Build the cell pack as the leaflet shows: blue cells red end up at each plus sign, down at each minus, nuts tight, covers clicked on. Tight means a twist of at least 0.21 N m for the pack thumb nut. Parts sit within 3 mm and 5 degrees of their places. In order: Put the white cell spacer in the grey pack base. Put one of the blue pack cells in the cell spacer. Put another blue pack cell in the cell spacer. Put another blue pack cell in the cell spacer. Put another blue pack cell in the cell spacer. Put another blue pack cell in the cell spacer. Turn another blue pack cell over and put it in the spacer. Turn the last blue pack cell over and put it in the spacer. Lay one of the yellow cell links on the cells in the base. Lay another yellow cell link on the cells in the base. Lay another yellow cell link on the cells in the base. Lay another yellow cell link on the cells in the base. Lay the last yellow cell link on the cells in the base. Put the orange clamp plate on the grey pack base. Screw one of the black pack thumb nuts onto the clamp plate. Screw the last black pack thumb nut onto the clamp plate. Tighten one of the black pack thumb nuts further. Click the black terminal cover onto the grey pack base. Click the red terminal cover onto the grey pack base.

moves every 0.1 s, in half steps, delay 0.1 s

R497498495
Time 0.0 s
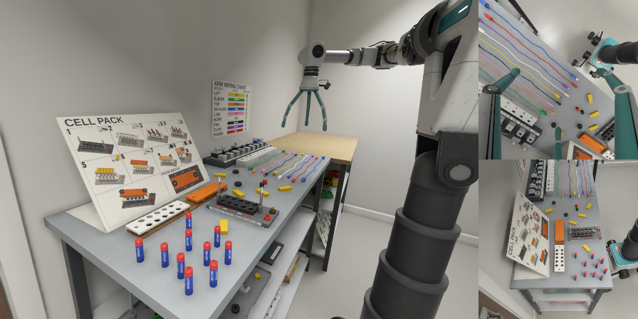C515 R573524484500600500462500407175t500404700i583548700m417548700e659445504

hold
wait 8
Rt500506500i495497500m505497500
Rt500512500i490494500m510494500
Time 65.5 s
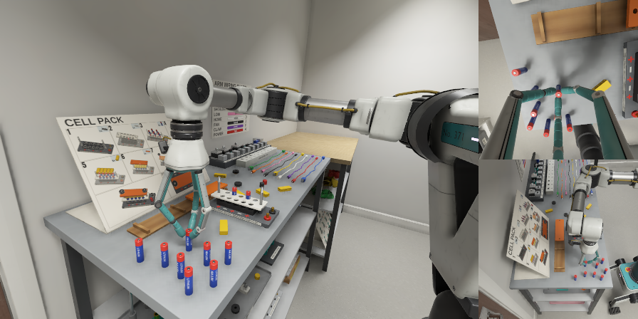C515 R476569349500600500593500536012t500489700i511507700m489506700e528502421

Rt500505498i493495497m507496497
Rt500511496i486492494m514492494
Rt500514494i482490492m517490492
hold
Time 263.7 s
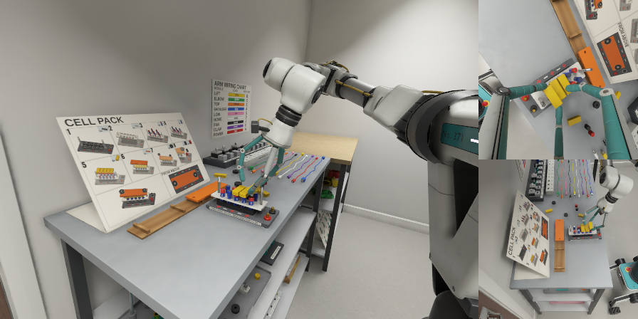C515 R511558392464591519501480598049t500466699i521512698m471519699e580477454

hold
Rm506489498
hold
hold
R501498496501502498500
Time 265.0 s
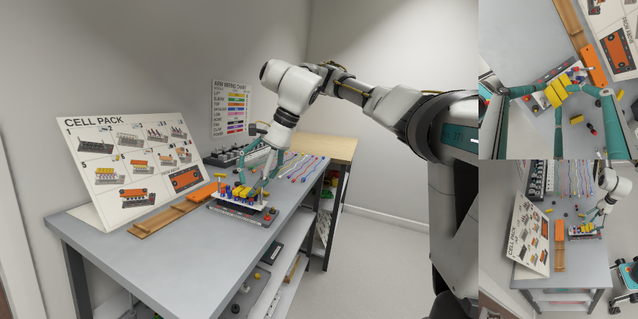C515 R511560391467592520503480598050t500466699i521512698m470518699e578477453

R501514498
R501512496
hold
hold
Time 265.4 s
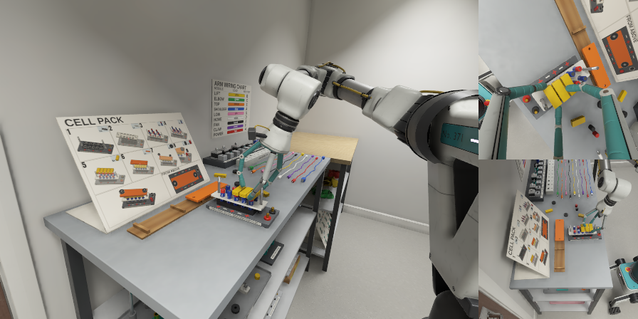C515 R511562391467592519503480598049t500466699i521512698m470518699e577478453

hold
R501500498t500507499m508491498
hold
Rt500505499m506493499
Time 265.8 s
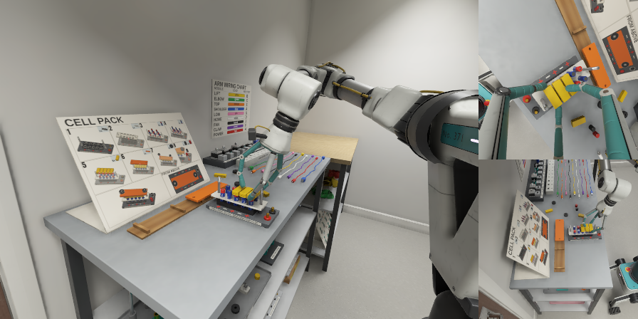C515 R511562391467592519503480598049t500466699i521512698m470519699e577478453

Rt500502500m502497500
Rt500499500i501500500m499500500
Rt500498500i501501500m498500500
Rt500498500i502501500m498500500
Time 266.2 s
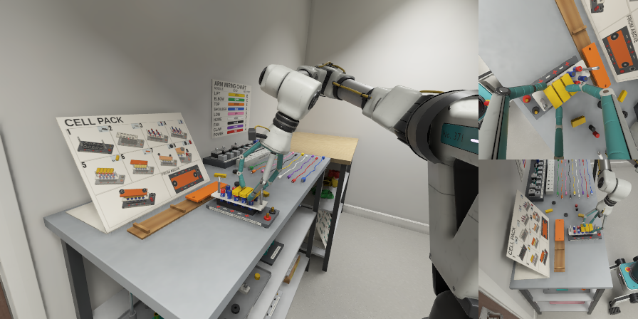C515 R511562391467592519503480598052t500465699i522513698m469520699e577479453

Rt500498500i503502500m498500500
Rt500495500i507504501m495502500
Rt500494500i512507501m494503500
Rm496501500
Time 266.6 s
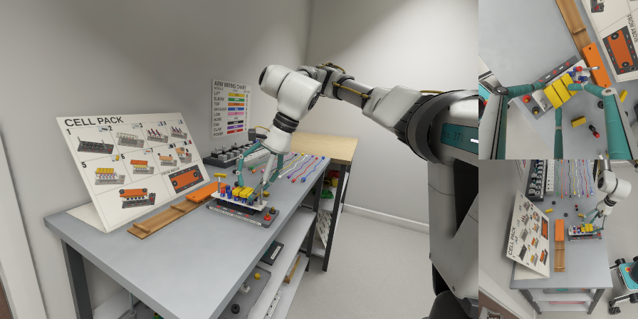C515 R511562391467592519503480598065t500460699i530517699m464522699e577479453

Ri507504501m499500500
hold
hold
R503472499500502500500e515490500
R504450501500508500500e521478500
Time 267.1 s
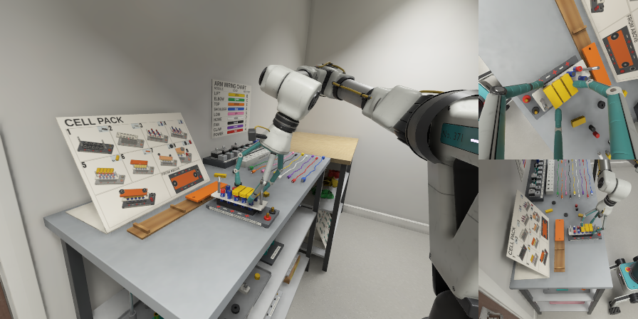C515 R511562391467592519503480598072t500458699i536521699m463522699e577479453

R508440515500530500500e516470495
R514450529500554500500e505472489
R518470543502576501500
R521488553502590501500
